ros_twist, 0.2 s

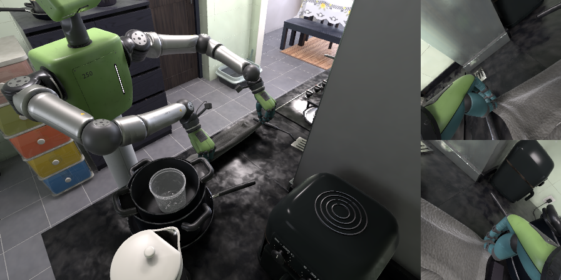R 505 100 932, -1 -1 -100, 98 -21 -1, 0, tips 16 35 124, 22 49 125, 7 49 126, -13 47 122, -28 49 110. L 577 435 935, 0 -1 -100, -98 20 -1, 0, tips 14 -37 125, 19 -54 126, 3 -51 126, -13 -47 122, -27 -49 109. Camera 917 -414 1659, -44 58 -69, 81 59 -3

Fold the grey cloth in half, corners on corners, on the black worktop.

right_twist: {linear: {x: 0.110, y: -0.023, z: -0.093}, angular: {x: 0.00, y: 0.00, z: 0.00}}
right_gripper: {position: 0.000}
right_thumb: {thumb_x: 0.000, thumb_y: 0.000, thumb_z: 0.000}
right_index: {index_x: 0.000, index_y: 0.000, index_z: 0.000}
right_middle: {middle_x: 0.000, middle_y: 0.000, middle_z: 0.000}
right_ring: {ring_x: 0.000, ring_y: 0.000, ring_z: 0.000}
right_little: {little_x: 0.000, little_y: 0.000, little_z: 0.000}
left_twist: {linear: {x: 0.110, y: -0.021, z: -0.095}, angular: {x: 0.00, y: 0.00, z: 0.00}}
left_gripper: {position: 0.000}
left_thumb: {thumb_x: 0.000, thumb_y: 0.000, thumb_z: 0.000}
left_index: {index_x: 0.000, index_y: 0.000, index_z: 0.000}
left_middle: {middle_x: 0.000, middle_y: 0.000, middle_z: 0.000}
left_ring: {ring_x: 0.000, ring_y: 0.000, ring_z: 0.000}
left_little: {little_x: 0.000, little_y: 0.000, little_z: 0.000}
